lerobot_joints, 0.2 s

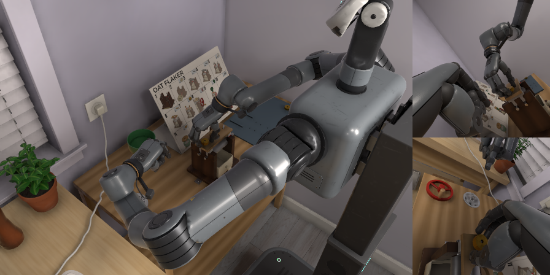R joints 47 41 -68 119 44 -58 23, 454 65 190, 0 -2 -100, 45 90 -1, 30, tips 17 23 123, 26 70 124, 6 70 125, -13 40 66. L joints 11 84 -47 98 -3 57 55, 460 241 245, 16 -65 -74, -18 72 -67, 0, tips 23 -44 80, 24 -48 124, 6 -44 75, -13 -40 67. Torso joints 756. Base. Camera -180 725 1090, 50 -52 -69, -72 -69 0
{"right_j1.pos": 46.6, "right_j2.pos": 40.5, "right_j3.pos": -68.4, "right_j4.pos": 119.2, "right_j5.pos": 43.6, "right_j6.pos": -57.7, "right_j7.pos": 22.6, "right_grip.pos": 32, "right_thumb_x.pos": 16.7, "right_thumb_y.pos": 23.3, "right_thumb_z.pos": 123.4, "right_index_x.pos": 25.6, "right_index_y.pos": 70.1, "right_index_z.pos": 124.3, "right_middle_x.pos": 5.6, "right_middle_y.pos": 70.3, "right_middle_z.pos": 124.6, "right_ring_x.pos": -13.1, "right_ring_y.pos": 40.1, "right_ring_z.pos": 66.2, "left_j1.pos": 10.9, "left_j2.pos": 83.7, "left_j3.pos": -47.2, "left_j4.pos": 98.0, "left_j5.pos": -2.9, "left_j6.pos": 57.3, "left_j7.pos": 55.3, "left_grip.pos": 0, "left_thumb_x.pos": 23.3, "left_thumb_y.pos": -44.2, "left_thumb_z.pos": 80.3, "left_index_x.pos": 23.5, "left_index_y.pos": -47.8, "left_index_z.pos": 124.0, "left_middle_x.pos": 5.6, "left_middle_y.pos": -43.9, "left_middle_z.pos": 74.8, "left_ring_x.pos": -13.1, "left_ring_y.pos": -40.3, "left_ring_z.pos": 66.8, "t1.pos": 755.5, "forward.pos": 0.0, "left.pos": 0.0, "turn_left.pos": 0.0}

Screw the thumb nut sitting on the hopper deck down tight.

{"right_j1.pos": 55.2, "right_j2.pos": 42.1, "right_j3.pos": -69.2, "right_j4.pos": 113.3, "right_j5.pos": 72.5, "right_j6.pos": -52.6, "right_j7.pos": -11.9, "right_grip.pos": 32, "right_thumb_x.pos": 16.5, "right_thumb_y.pos": 23.1, "right_thumb_z.pos": 123.5, "right_index_x.pos": 25.6, "right_index_y.pos": 70.2, "right_index_z.pos": 124.3, "right_middle_x.pos": 5.6, "right_middle_y.pos": 69.6, "right_middle_z.pos": 124.6, "right_ring_x.pos": -13.3, "right_ring_y.pos": 40.4, "right_ring_z.pos": 65.9, "left_j1.pos": 10.9, "left_j2.pos": 83.7, "left_j3.pos": -47.3, "left_j4.pos": 97.9, "left_j5.pos": -2.9, "left_j6.pos": 57.4, "left_j7.pos": 55.3, "left_grip.pos": 0, "left_thumb_x.pos": 23.3, "left_thumb_y.pos": -44.7, "left_thumb_z.pos": 80.0, "left_index_x.pos": 23.6, "left_index_y.pos": -46.9, "left_index_z.pos": 123.8, "left_middle_x.pos": 5.6, "left_middle_y.pos": -43.3, "left_middle_z.pos": 75.1, "left_ring_x.pos": -13.0, "left_ring_y.pos": -39.8, "left_ring_z.pos": 66.3, "t1.pos": 755.5, "forward.pos": 0.0, "left.pos": 0.0, "turn_left.pos": 0.0}
